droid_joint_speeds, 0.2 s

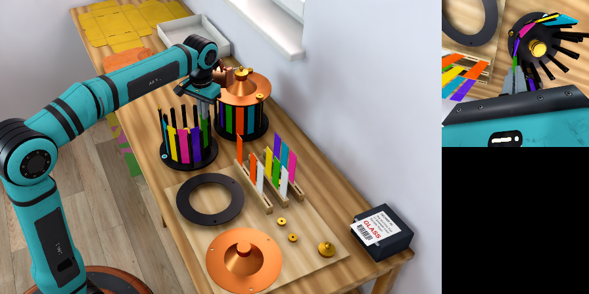R joints -14 -1 97 0 84 -7, 628 145 199, 0 0 -100, -37 93 0, 2. Camera 84 -806 1072, 39 62 -68, 83 -56 -3

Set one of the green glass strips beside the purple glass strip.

[0.00, 0.01, 0.17, 0.00, -0.18, 0.00, 1.00]
